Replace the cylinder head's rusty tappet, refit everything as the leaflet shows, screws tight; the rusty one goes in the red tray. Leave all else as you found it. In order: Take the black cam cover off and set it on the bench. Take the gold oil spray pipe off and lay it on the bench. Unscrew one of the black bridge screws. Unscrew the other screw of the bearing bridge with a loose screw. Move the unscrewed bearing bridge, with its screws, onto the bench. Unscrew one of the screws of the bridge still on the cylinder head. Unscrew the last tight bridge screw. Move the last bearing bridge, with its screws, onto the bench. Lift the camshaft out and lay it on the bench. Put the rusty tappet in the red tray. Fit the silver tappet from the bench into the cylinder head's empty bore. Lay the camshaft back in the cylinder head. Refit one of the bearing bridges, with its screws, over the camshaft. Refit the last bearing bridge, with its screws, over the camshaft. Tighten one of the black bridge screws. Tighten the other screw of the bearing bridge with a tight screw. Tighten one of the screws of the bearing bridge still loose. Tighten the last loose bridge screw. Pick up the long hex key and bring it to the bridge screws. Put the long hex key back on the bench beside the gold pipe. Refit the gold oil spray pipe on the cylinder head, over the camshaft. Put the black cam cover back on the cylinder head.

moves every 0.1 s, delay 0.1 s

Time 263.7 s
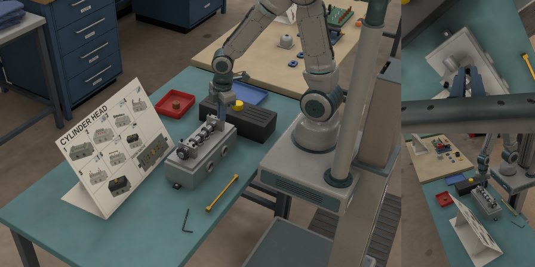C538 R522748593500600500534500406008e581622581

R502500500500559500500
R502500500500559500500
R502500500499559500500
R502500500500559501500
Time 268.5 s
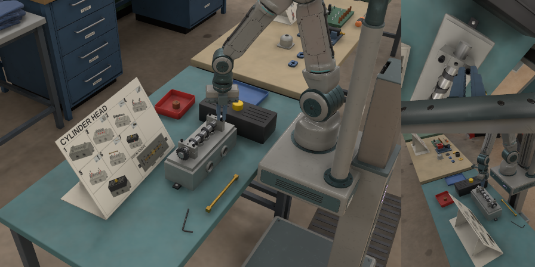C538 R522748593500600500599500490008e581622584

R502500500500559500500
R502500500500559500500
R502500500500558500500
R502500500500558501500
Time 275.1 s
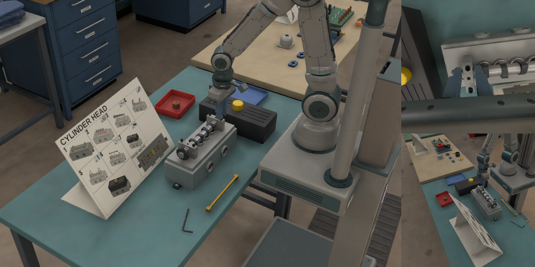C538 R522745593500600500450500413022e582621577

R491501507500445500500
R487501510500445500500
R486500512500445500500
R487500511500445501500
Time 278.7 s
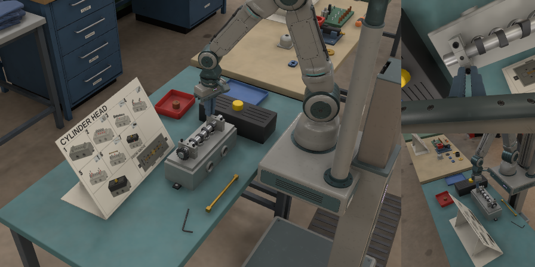C538 R512748599500600500415500448009e572624578

R502501499499558500500
R502501500499558500500
R502501500500559500500
R502501500500559500500
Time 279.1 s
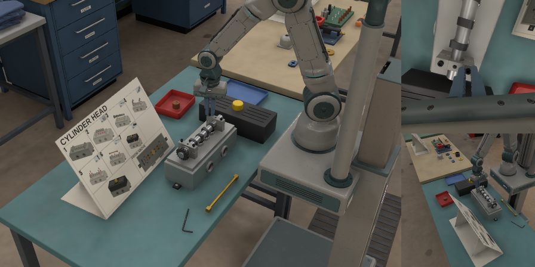C538 R512748599500600500406500533009e570624574

R502501499500550500500
R502501499500509500500
R502501499500465500513
R502501499500445500500
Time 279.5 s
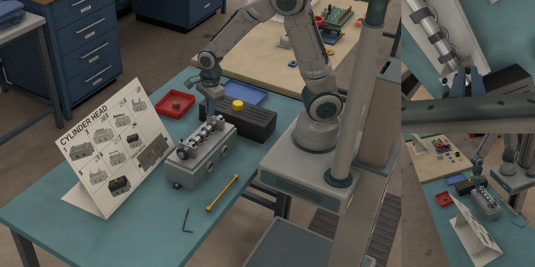C538 R512748599500600500439500579009e569625572

R501500500500441500500
R501500501500441500500
R502500501499441500500
R502500501499441500500
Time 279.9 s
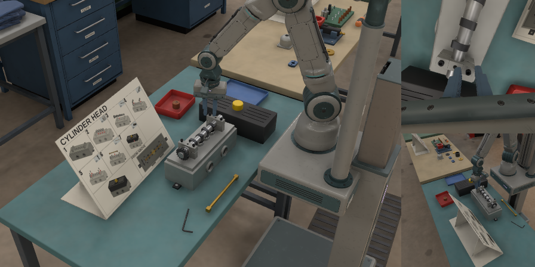C538 R512748599500600501400500506022e571624575

R501499501500441500500
R501499500500441500500
R502499500500441500500
R502500501500441501500
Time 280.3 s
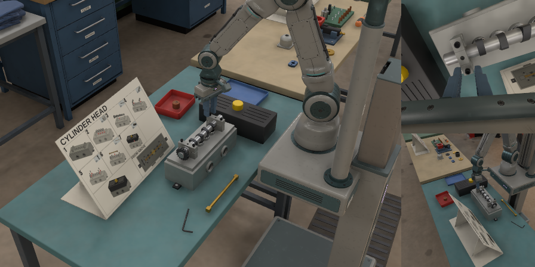C538 R512747599500600500433500426022e572624579

R502500501500441500500
R501500500500442500500
R501500500500442500500
R502500501500441500500
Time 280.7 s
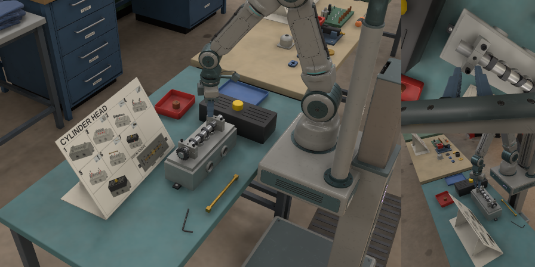C538 R512747599500600500516500401022e574624583

R502501501500441500500
R502501500500441500500
R502500500500441500500
R502500500500441500500
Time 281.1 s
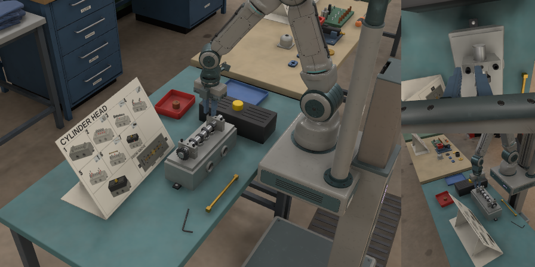C538 R512747599500600500587500450022e575624586

R501500501500442500500
R501501501500442501500
R502501500500441501500
R502501500500441500500e494506514
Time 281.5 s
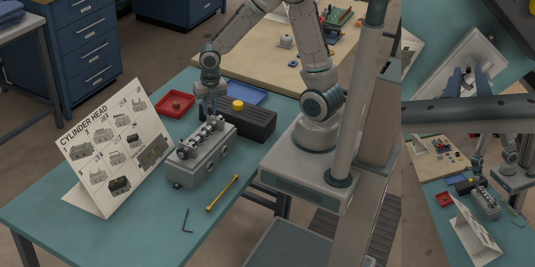C538 R512747599500600500593500536022e576625591

R502502501500446500500
R501501501500466500500
R502500500
hold
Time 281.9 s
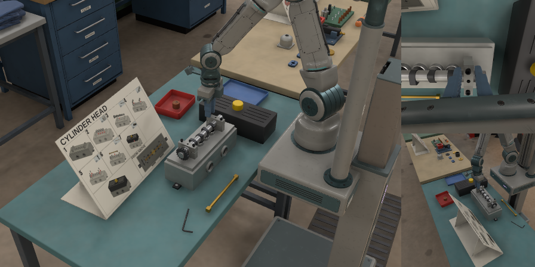C538 R512748599500600500545500589022e577626595

hold
R502500501499525500478
R502501501499549500500
R501501500500558500500
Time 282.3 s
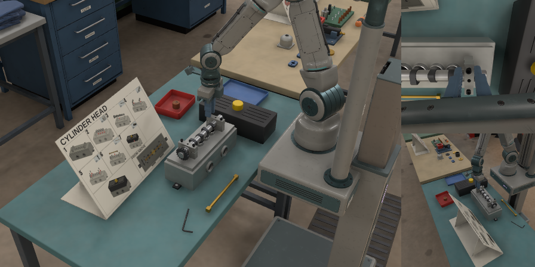C538 R512748599500600500557500582009e577626594

R501501500500559500500
R502501500500559500500
R502501500500558500500
R502501500500558500500
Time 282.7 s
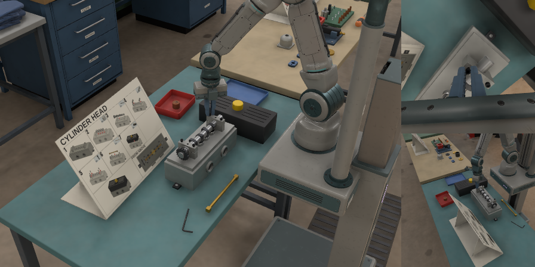C538 R512748599500600500600500508009e575625589

R502501500500559500500
R502501500500559500500
R502501500500559500500
R502501500500559500500
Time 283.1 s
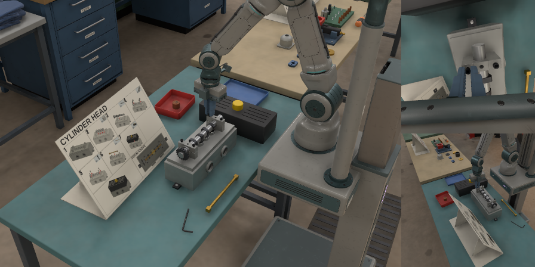C538 R512748599500600500569500428009e574624585

R502501500500559500500
R502501500500558500500
R502501500500558500500
R502501500500559500500
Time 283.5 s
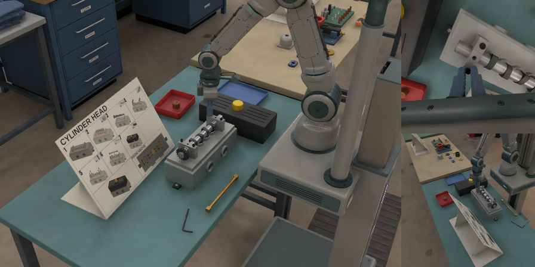C538 R512748599500600500487500401008e573624581

R502501500500559500500
R502501499500559500500
R502501499500558500500
R502501499500558500500
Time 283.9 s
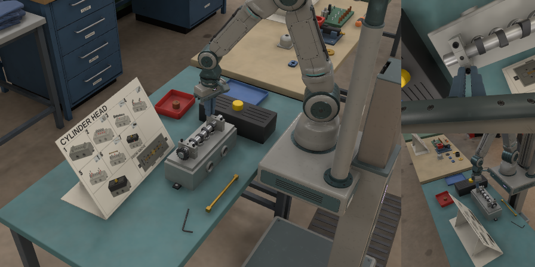C538 R512748599500600500415500448008e571624578

R502501499500559500500
R502501499500559500500
R502501499500559500500
R502501499500559500500
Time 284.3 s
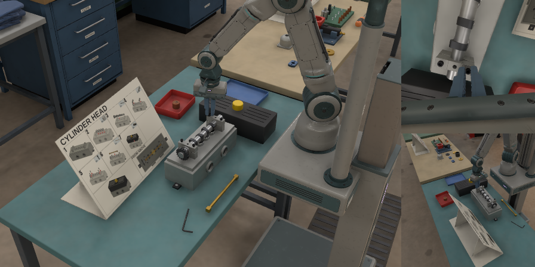C538 R512748599500600500406500533008e570625574

R502501499500550501500
R502501499500509501500
R502501499499465500514
R502501499499445500500
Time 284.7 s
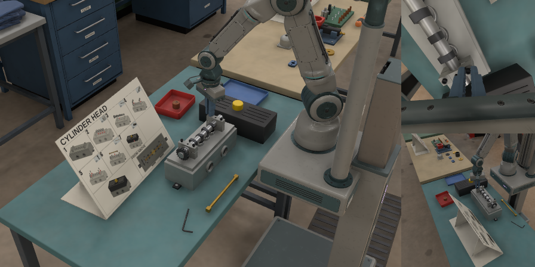C538 R512748599500600501439499580008e569625571

R501501500500440500500
R501500501500440500500
R501500501500441500500
R502500501500441500500
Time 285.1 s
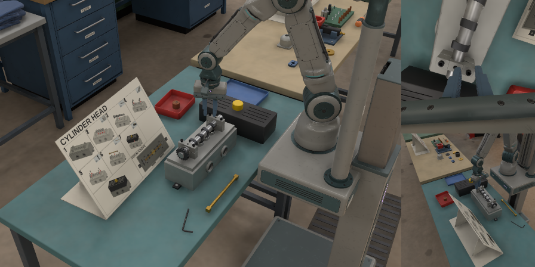C538 R512748599500600500400500505022e570625575

R502499501500441500500
R502499501500442500500
R501499500500442500500
R501500500500441500500
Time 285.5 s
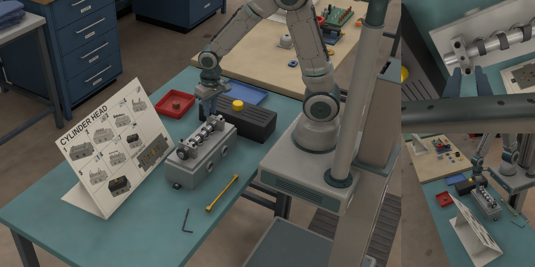C538 R512747599500600500433500426022e572624579

R502500500499441500500
R502500501500441500500
R502500501500441500500
R502501500500441500500
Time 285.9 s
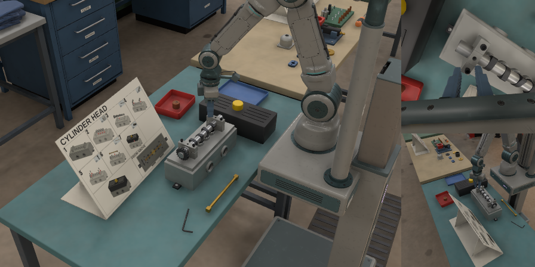C538 R512747599500600500516500401022e574624582

R501501500500442500500
R501500500500442500500
R502500501500441500500
R502500501500441501500
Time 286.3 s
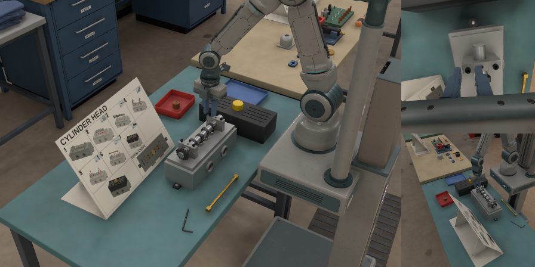C538 R512747599500600500587500450022e575625586

R502500500500441501500
R502501500500441500500
R502502501500442500500e493505513
R501502501500442500500
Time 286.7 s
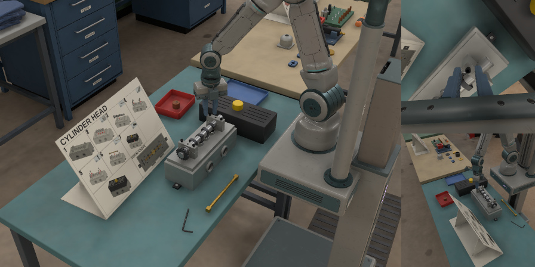C538 R512747599500600500593500536022e576625591

R502501500500445500500
R502500500500466500500
R502500500500488500500
hold
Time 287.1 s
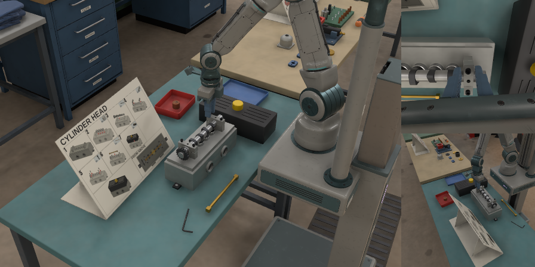C538 R512748599500600500545500589022e577626595

hold
R502500501500525501478
R502501501500550501500
R501500500499558500500
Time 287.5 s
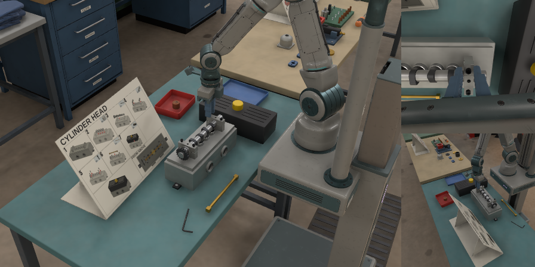C538 R512748599500600500556500583008e576626594

R502500500499559500500
R502501500500559500500
R502501500500559500500
R502501500500559500500
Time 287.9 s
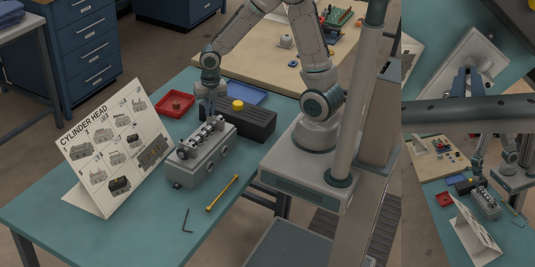C538 R512748599500600500600500509008e575625589

R502501500500559500500
R502501500500558500500
R502501500499558500500
R502501500499559500500
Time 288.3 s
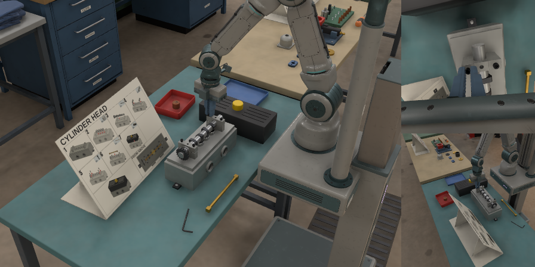C538 R512748599500600500569500428008e574624585

R502501500500559500500
R502501500500559500500
R502501500500559500500
R502501500500558500500
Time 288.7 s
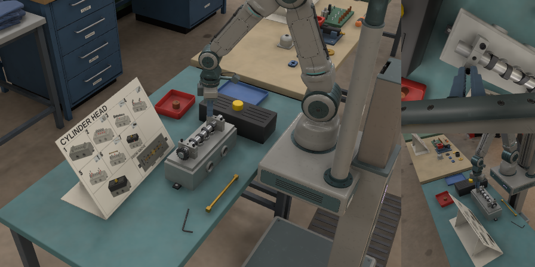C538 R512748599500600500487500401008e572624581

R502501500499558500500
R502501500499559500500
R502501499500559500500
R502501499500559500500
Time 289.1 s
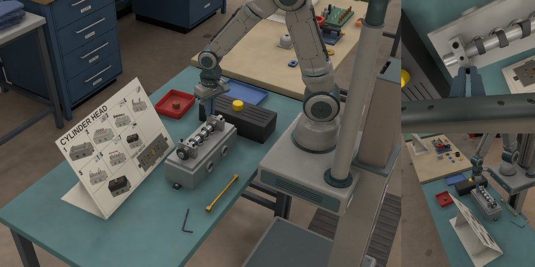C538 R512748599500600500415500448008e571624578

R502501499500559500500
R502501499500559500500
R502501499500558500500
R502501500500558500500
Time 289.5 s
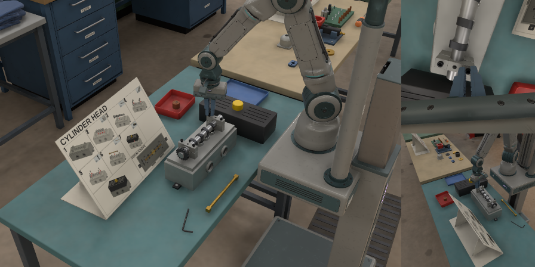C538 R512748599500600500406500534008e570625574

R502501500500551500500
R502501500500510500500
R502501499500465500514
R502501499499444500500
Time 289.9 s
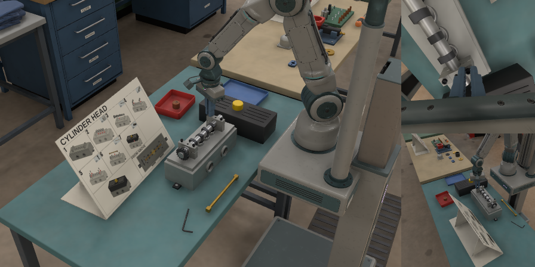C538 R512748599500600500440500580008e569625571

R502501500499440500500
R501500501500441501500
R501500501500441501500
R501500501500441500500
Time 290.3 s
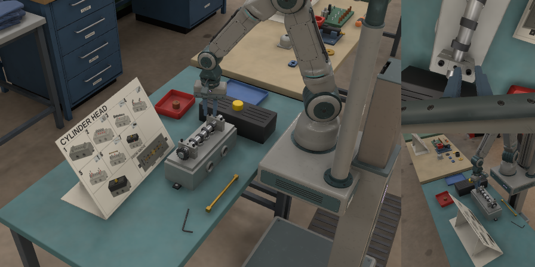C538 R512748599500600500400500506022e570624575

R501499501500441500500
R502499500500441500500
R502499500500441500500
R502500500500442500500
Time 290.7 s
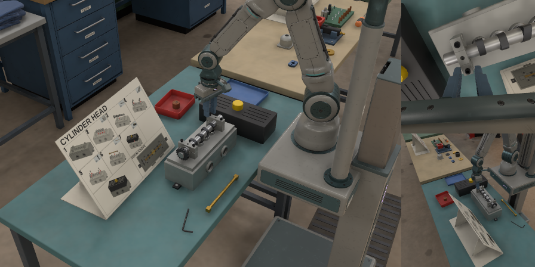C538 R512748599500600500433500426022e572624579

R501500501500442500500
R502500501500441500500
R502500500500441500500
R502501500500441500500
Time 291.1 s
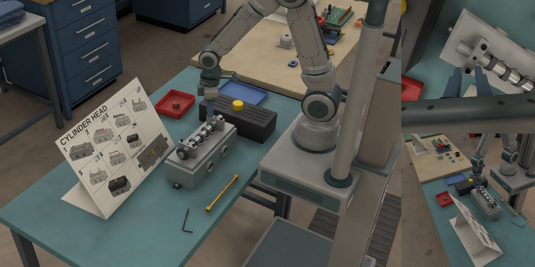C538 R512747599500600500516500401022e573624582

R501501500500441500500
R501500501500442500500
R502500501500442500500
R502500500500441500500
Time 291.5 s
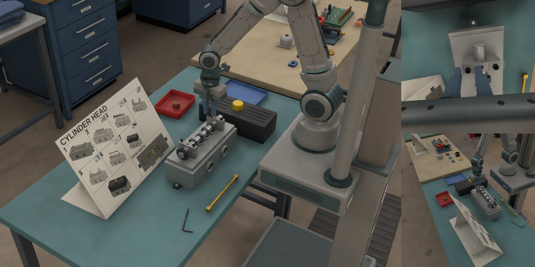C538 R512747599500600500587500450022e574624586

R502500500500441501500
R501501501500441501500e494505511
R502501501500441500500
R502501500500442500500
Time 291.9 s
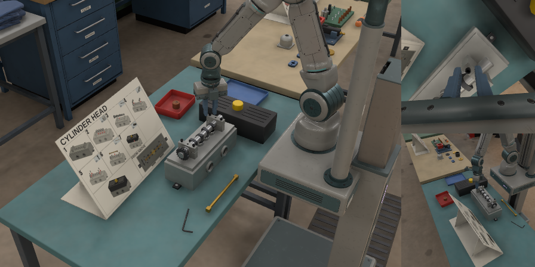C538 R512748599500600500593500536022e576625590

R502502500500446500500
R502501501500466500500
R501500501500488500500
hold
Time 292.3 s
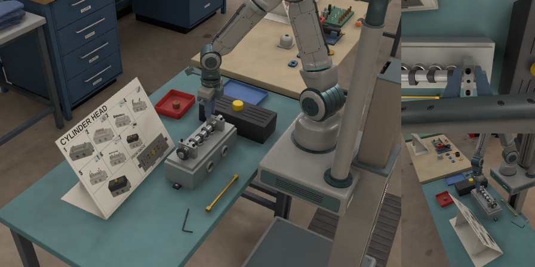C538 R512748599500600500545500589022e576626594

hold
R502501500500525501478
R502501500499550501500
R502500500499558500500
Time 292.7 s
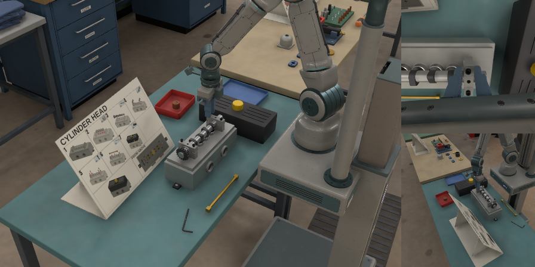C538 R512748599500600500556500583009e576626594

R502500500500558500500
R502500500500559500500
R502500500500559500500
R502500499499558500500
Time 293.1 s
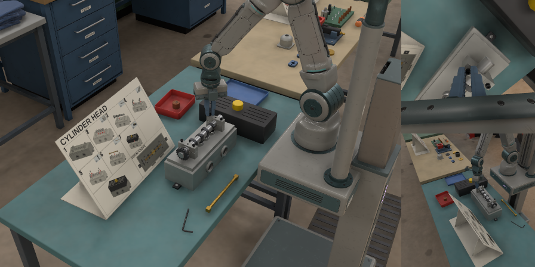C538 R512748599500600500600500508008e575625589

R502500499499558500500
R502500499500559500500
R502500500500559500500
R502500500500559500500
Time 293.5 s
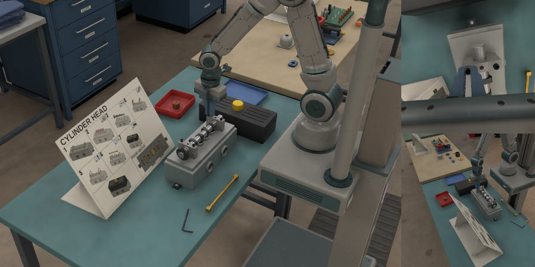C538 R512748599500600500569500428008e573624584

R502500500500559500500
R502500500499559500500
R501500500499558500500
R501500500500558500500
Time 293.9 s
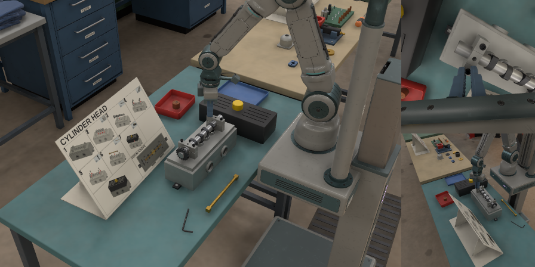C538 R512748599500600500487500401008e572624581

R501501500500559500500
R502501500500559500500
R502501500500559500500
R502501500500559500500
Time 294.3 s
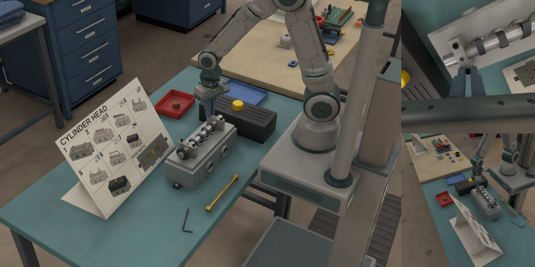C538 R512748599500600500415500448008e571624577

R502501500500558500500
R502501500500558500500
R502501500500559500500
R502501500500559500500
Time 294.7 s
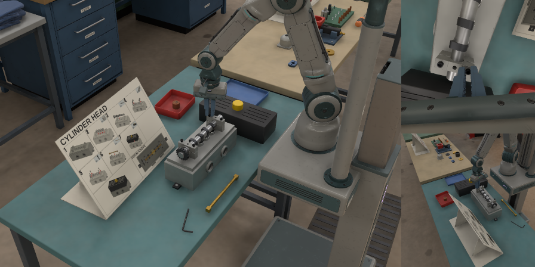C538 R512748599500600500406500533008e569625574

R502501500500551500500
R502501500500509500500
R502501500500465500514
R502501500500445500500
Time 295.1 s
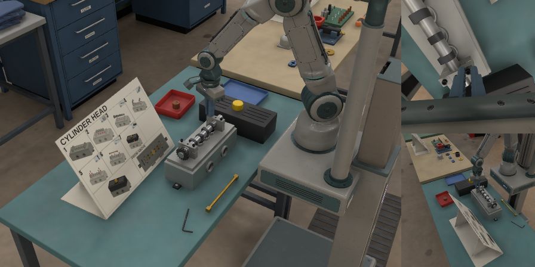C538 R512748599500600500439500579008e568625571

R502500500500441500500
R502500500500440500500
R501500500500441500500
R501500501500441500500
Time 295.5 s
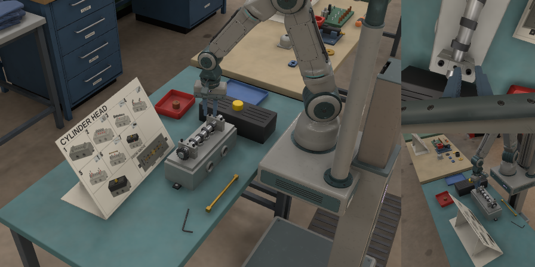C538 R512748599500600500400500505022e570625575

R501499501499441500500
R502499501499442500500
R502499500500442500500
R502500500500441501500
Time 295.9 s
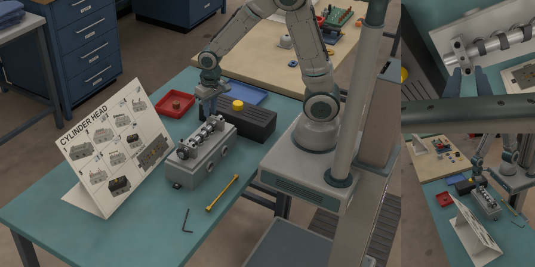C538 R512748599500600500433500426022e572624579

R501500500500441501500
R501500501500441500500
R502500501500441500500
R502501500500442500500
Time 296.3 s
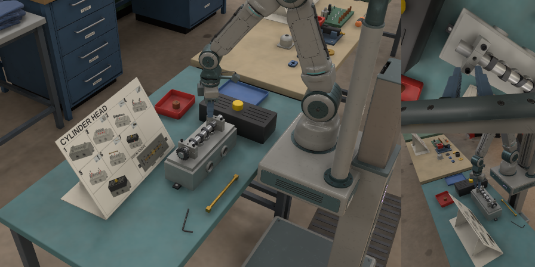C538 R512748599500600500516500401022e573624582

R502501500500442500500
R501500501500441500500
R501500501500441501500e494504508
R502500500500441501500
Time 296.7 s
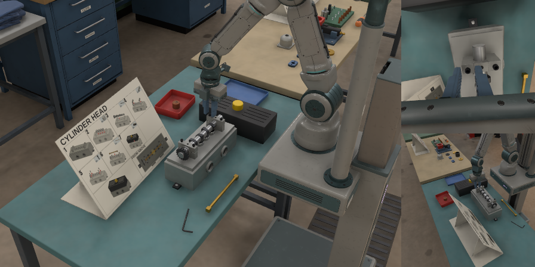C538 R512748599500600500587500450022e574625586

R502500500500441500500
R502501501500441500500
R502501501500442501500
R502501500500442501500
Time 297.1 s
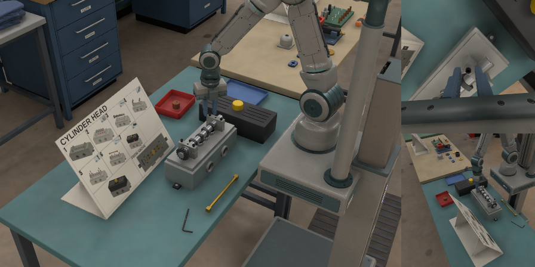C538 R512748599500600500593500536022e575625590

R502502500500445500500
R501502500500466500500
R501500501500488500500
hold
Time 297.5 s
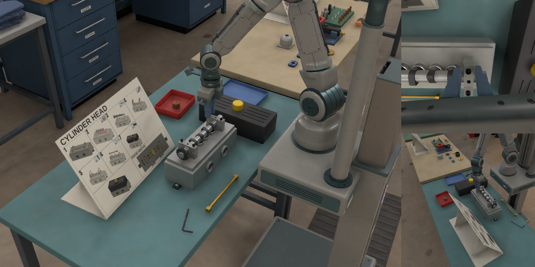C538 R512748599500600500545500589022e576626594

hold
R502500500500525501478
R502501500500550501500
R502500500500559500500
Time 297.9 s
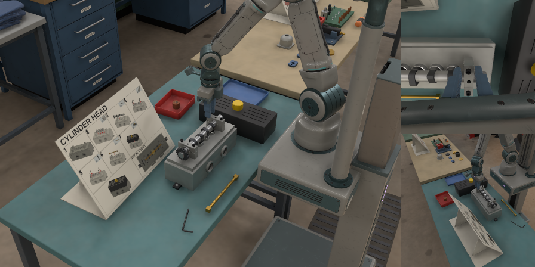C538 R512748599500600500556500583015e576626593

R502501500499559500500
R502501500499558500500
R502501500500558500500
R502501499500559500500
